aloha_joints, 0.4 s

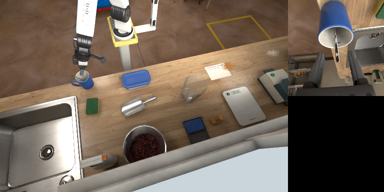R joints 39 8 131 -39 30 82, 364 -279 150, 3 -42 -91, 100 3 1, 42. Camera 867 -86 768, -39 13 -91, 27 96 2
[0.676, 0.133, 2.285, -0.676, 0.521, 1.424, 0.62]

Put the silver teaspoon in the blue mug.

[0.661, -0.035, 2.216, -0.494, 0.725, 1.214, 1.00]
